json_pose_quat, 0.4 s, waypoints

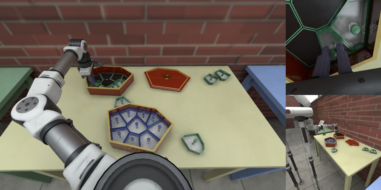R 805 300 49, 0 -1 -100, -100 -9 0, 14. Base. Head 0 50. Camera 247 0 583, 65 0 -76, 0 -100 0
{"arm": {"position": [0.805, 0.300, 0.049], "rotation": [0.004, 0.738, -0.675, 0.001], "gripper": 0.014}, "base": [0.000, 0.000, 0.000], "head": [0.001, 0.869]}

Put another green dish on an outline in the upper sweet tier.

{"arm": {"position": [0.803, 0.302, 0.079], "rotation": [0.004, 0.741, -0.671, 0.000], "gripper": 0.028}}
